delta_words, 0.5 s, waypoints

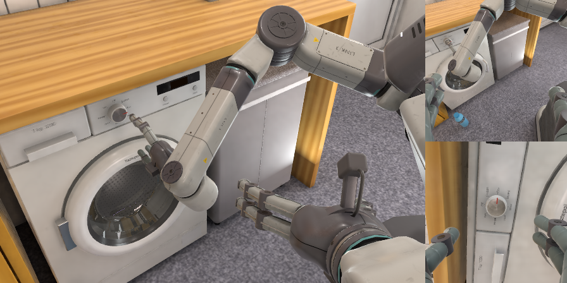R -178 566 744, -61 0 79, 12 99 10, 93, tips 0 -55 146, 12 55 147, -12 54 147. L 112 344 320, -8 49 87, 99 14 1, 126, tips 0 75 145, 12 -74 147, -12 -74 147. Camera 1342, 0 62 79, 100 0 0

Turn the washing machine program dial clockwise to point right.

R right 8 near 9 tipaway 0 open 33t500480500i500520499m500519500 L right 0 tipaway 0
